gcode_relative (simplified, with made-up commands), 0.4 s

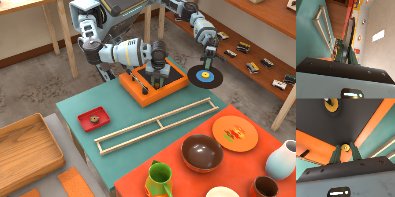R 613 -280 76, 0 1 -100, 89 47 0, 31. L 764 -73 132, 43 -90 -1, 1 0 100, 13. Camera 1231 -1097 1030, -44 54 -72, 75 66 3

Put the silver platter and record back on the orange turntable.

T1 G91 G1 X-0.4 Y-0.8 Z-0.2 A0.0 B0.0 C48.0 S30.8
T2 G91 G1 X0.0 Y0.0 Z0.0 A0.0 B0.0 C0.0 S0.0
